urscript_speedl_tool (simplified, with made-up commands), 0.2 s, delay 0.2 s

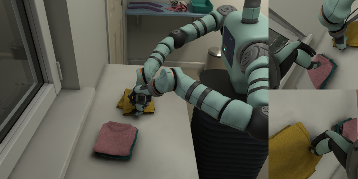R 17 724 854, -28 82 50, 3 53 -85, 0, tips 13 36 102, 17 47 105, 4 46 103. L 25 565 699, -13 99 7, 86 14 -49, 28, tips 12 -19 104, 17 -60 105, 3 -60 105. Base. Camera 1542, 1 58 82, 100 -1 0

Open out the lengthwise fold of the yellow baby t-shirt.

right: speedl(in_tool([0.000, -0.011, -0.015, -0.03, 0.02, 0.00]), a=5)
right: rq_move(255)
right: set_thumb([0.000, 0.000, 0.000])
right: set_index([0.000, 0.000, 0.000])
right: set_middle([0.000, 0.000, 0.000])
left: speedl(in_tool([0.000, 0.000, 0.000, 0.00, 0.00, 0.00]), a=5)
left: rq_move(166)
left: set_thumb([0.000, 0.000, 0.000])
left: set_index([0.000, 0.000, 0.000])
left: set_middle([0.000, 0.000, 0.000])
set_base([0.000, 0.000, 0.00])
